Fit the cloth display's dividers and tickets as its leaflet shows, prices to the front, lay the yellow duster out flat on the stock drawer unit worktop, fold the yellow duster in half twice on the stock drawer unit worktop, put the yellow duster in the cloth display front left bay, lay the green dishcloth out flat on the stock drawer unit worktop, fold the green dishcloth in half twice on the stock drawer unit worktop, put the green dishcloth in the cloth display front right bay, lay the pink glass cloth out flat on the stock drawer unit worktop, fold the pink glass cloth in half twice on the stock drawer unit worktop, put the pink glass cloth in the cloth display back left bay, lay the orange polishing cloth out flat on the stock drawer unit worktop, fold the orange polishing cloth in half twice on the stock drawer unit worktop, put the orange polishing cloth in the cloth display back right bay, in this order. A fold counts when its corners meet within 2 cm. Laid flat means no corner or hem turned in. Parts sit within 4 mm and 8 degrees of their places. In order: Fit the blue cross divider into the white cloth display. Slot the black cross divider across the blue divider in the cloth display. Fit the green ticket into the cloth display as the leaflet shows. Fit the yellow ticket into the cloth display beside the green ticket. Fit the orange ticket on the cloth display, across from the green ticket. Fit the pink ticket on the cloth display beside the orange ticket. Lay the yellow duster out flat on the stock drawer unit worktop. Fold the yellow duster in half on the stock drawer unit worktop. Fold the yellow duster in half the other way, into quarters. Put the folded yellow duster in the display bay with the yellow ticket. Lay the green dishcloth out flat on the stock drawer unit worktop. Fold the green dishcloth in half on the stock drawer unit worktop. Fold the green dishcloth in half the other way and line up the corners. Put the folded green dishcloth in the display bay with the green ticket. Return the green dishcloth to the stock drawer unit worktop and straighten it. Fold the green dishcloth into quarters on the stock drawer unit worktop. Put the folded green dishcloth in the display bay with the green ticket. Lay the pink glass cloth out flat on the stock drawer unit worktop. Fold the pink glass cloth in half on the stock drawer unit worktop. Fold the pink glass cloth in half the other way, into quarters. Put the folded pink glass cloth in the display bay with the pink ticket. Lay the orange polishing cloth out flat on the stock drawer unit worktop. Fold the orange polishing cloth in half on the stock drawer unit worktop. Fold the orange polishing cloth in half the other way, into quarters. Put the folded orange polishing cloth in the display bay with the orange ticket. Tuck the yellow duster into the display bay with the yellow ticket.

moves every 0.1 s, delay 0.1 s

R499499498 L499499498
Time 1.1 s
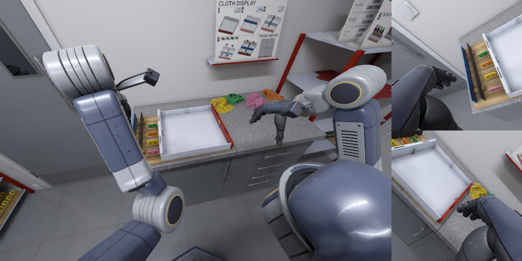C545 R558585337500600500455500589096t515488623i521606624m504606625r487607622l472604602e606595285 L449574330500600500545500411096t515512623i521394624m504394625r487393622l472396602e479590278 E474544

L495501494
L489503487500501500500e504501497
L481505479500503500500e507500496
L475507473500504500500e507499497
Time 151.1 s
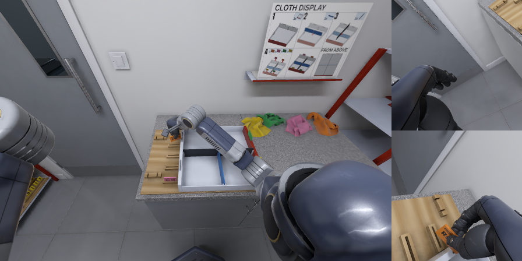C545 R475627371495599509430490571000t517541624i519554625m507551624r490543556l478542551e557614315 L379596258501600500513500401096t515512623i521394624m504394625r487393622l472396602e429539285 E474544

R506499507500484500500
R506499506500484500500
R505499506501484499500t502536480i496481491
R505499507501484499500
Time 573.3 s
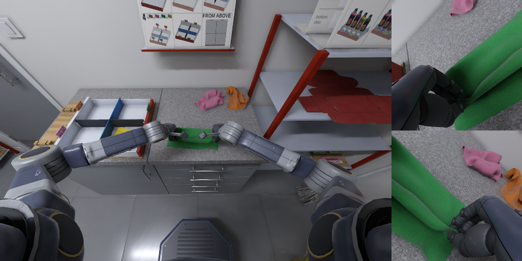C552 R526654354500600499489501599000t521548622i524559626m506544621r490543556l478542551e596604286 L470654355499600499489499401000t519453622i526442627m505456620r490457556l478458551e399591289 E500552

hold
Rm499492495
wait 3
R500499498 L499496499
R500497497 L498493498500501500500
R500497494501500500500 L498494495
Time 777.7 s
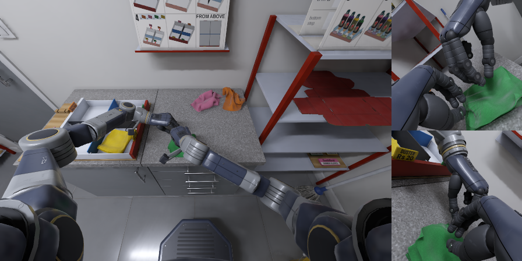C552 R476643344487595527459470586008t515536624i524558626m507558626r490540566l479539560e565623280 L474647359550587497413550505005t515463624i524443625m506443626r490460566l479461559e407585299 E500552

R491507500500504500500 L503513500
R494505499501502500500 L501510499
R497502499 L501505499
hold
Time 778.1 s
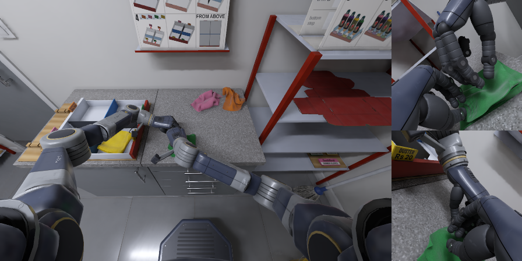C552 R473645344489595528463470588008t515536624i524558626m507558626r490540566l479539560e562623281 L475652360550587496414550506005t515463625i524443625m506443626r490460566l478461559e411587301 E500552

hold
hold
L501501498
L500506498
L500508499
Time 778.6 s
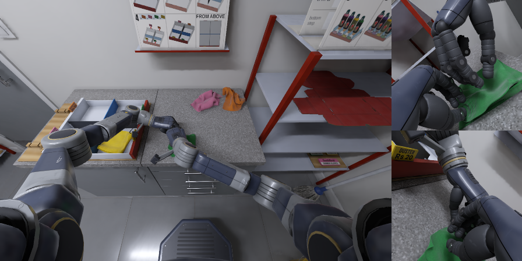C552 R473645344489595528463469588008t515536624i524558626m507558626r490540566l479539560e562623282 L475653360550587496414550506005t515463625i524443625m506443626r490460566l478461559e412588301 E500552

L501506499
L501505499
Lt500504501
Lt499506501
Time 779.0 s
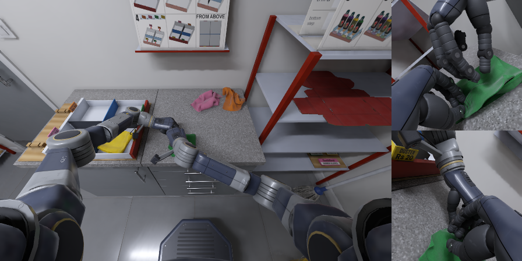C552 R473645344489595528463469588008t515536624i524558626m507558626r490540566l479539560e562623282 L474654360550586496414550506001t516458623i524443625m506443626r490460566l478461559e413589302 E500552

L502502498t499508502i500501500
Lt499509502
Lt499509502
Lt499510502
hold
Lt499511503
R500501500
R500503500 L500504499t499511503
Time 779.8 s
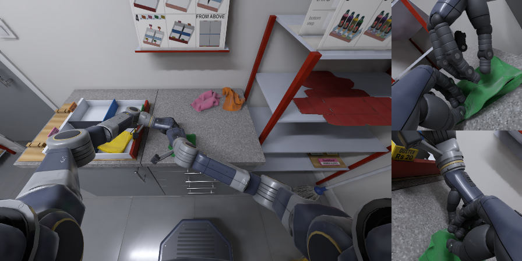C552 R473645344489595528463469588008t515536624i524558626m507558626r490540566l479539560e562623282 L475654360550586496414550506002t515461623i524443626m506443626r490460566l478461559e413589302 E500552

R501506500 L500504499t499512503
R501509499 Lt499513503
R500510500
R500510501 Lt499514503
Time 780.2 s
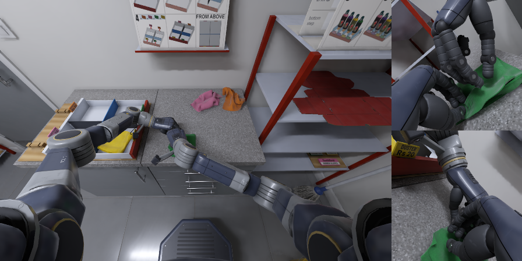C552 R473648345489595528463469588008t515536624i524558626m507558626r490540566l479539560e562624281 L475654360550586496414550506002t515460624i524443626m506443626r490460566l478461559e413589302 E500552

R500508501
R501506500 Lt499515503
R501504499 L501503498
Lt498516503
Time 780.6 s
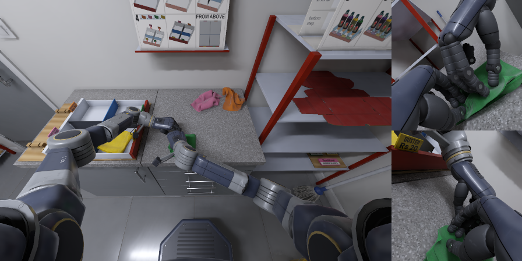C552 R473652345489595528463469588008t515536624i524558626m507558626r490540566l479539560e562625279 L475654360550586496414550506003t516461624i524443626m506443626r490460566l478461559e413589302 E500552

hold
Lt499515503
R500500500m500501500
R500501500 L499504499t499515503
R500504500 Lt499515503
R501505500 L499504499
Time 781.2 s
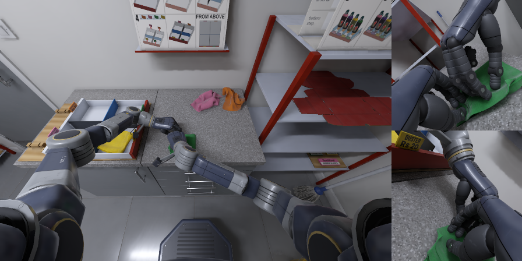C552 R473653345488595528463469588008t515536624i524558626m507558625r490540566l479539560e562625279 L475654360550586496414550506004t515463624i524443625m506443626r490460566l478461559e413589302 E500552

Lt499516502
R501501498
R500501496 L499504499
R500501495
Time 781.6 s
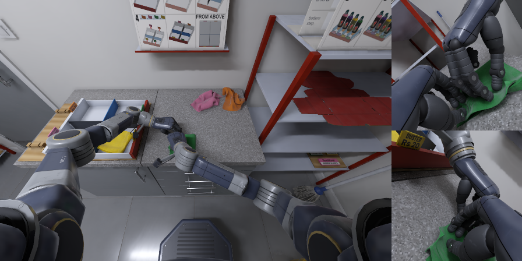C552 R473653345488595528463469588008t515536624i524559626m506559625r490540566l479539560e562625279 L475654360550586496414550506005t515464624i524443625m506443626r490460566l478461559e413589302 E500552

R500500494
R500500493
R500501493
R500501494 Lt499514503
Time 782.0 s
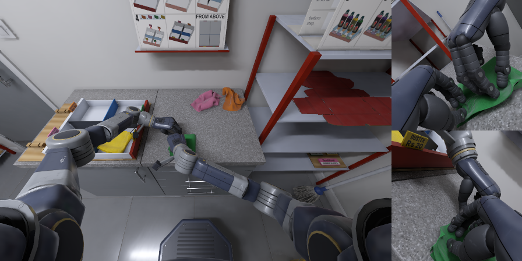C552 R473653342488595528463469588007t515536624i524559626m507559625r490540566l479539560e562626277 L475653360550586496414550506006t515464624i524444625m506443626r490460566l478461559e413589302 E500552

R500500494t500498501
R500500493 L499504499
R500501493
R500501495t500497501
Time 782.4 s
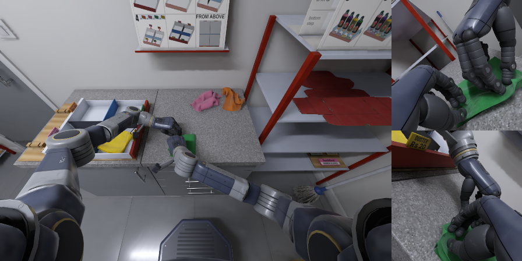C552 R473653340488595528463469588007t515537624i524559626m507559625r490540566l479539560e562627275 L475653360550586496414550506005t515464625i524444625m506443626r490460566l478461559e413589302 E500552

L499504499
Rt500495501 Lt499513502
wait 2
R500498500t500494501 Lt499513502
R501495501 L499503499
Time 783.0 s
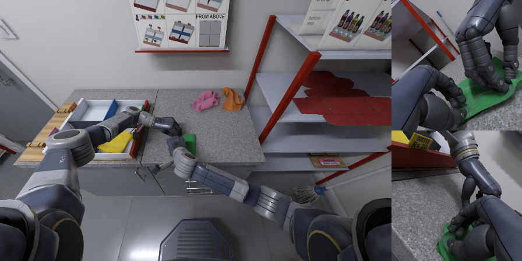C552 R473653339489595528463469588007t515537624i524559626m507559625r490540566l479539560e562627275 L475653360550586496414550506005t515464624i524444625m506443626r490460566l478461559e413589302 E500552

R501491502500500501500 Lt499512502
R500489503500501501500 L499504499
R499489503t500502500
R498491504t500503500
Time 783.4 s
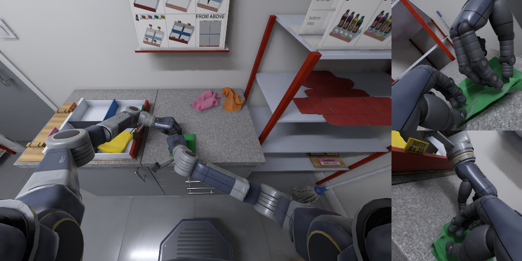C552 R472650340488595528464469588012t515532625i524558626m507559625r490540566l479539560e561626277 L475653360550586496414550506005t515464624i524444625m506443626r490460566l478461559e413589302 E500552

R496494507 Lt499511502
R493498508
R493500508
R493502506
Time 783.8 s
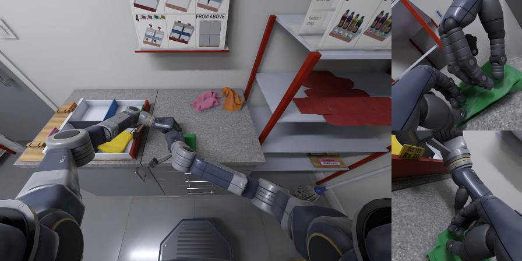C552 R471648343488595528464469588009t515535625i524558626m507559625r490540566l479539560e560624280 L475653360550586496414550506005t515464624i524444625m506443626r490460566l478461559e413589302 E500552

R495505503
R497509500
R498508499 Lt499511502
R498505499
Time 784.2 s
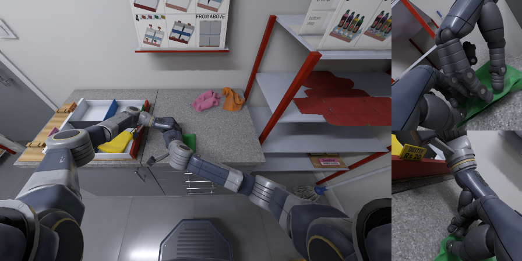C552 R468651344488595528464469588009t515535625i524558626m507559625r490540566l479539560e558624282 L475653360550586496414550506005t515463624i524444625m506443626r490460566l478461559e413589302 E500552

R499502499 Lt500510502
hold
R501500500
R501500500
hold
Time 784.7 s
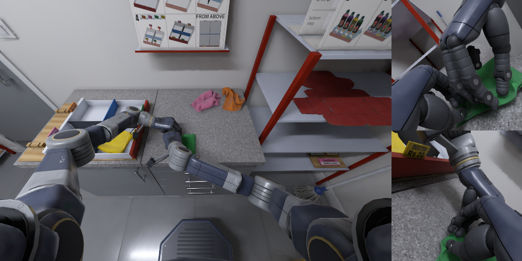C552 R468652344488595528464469588009t515535625i524558626m507559625r490540566l479539560e558624281 L475654360550586496414550506005t515463624i524444625m506443626r490460566l478461559e413589302 E500552

hold
hold
R500500500
hold
Lt499510502
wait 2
R501501500
R500503500
R500504499 Lt500509503
R500503499
